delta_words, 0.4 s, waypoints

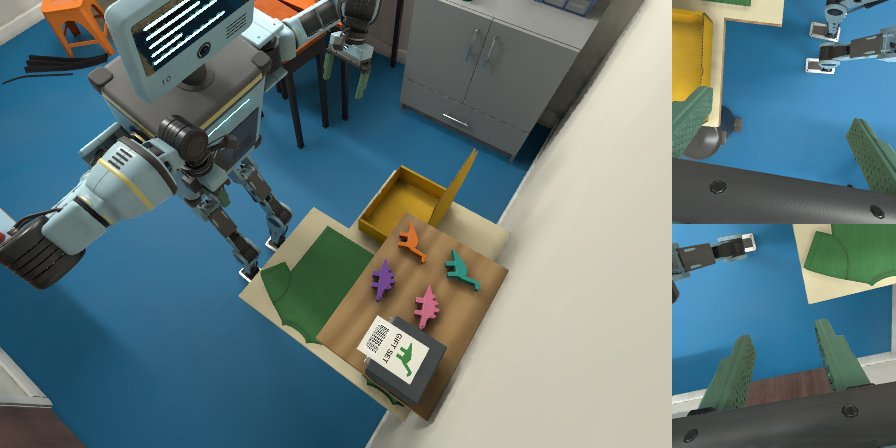R -315 774 486, 0 100 -1, 80 0 -60, 50. L -6 765 841, -23 93 -28, -74 2 67, 110. Base. Camera 1936, -3 89 46, 100 3 0

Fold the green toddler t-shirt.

R down 2 tipaway 0 L left 48 down 12 near 35 tipaway 17 ccw 6 tipright 12 B500500500
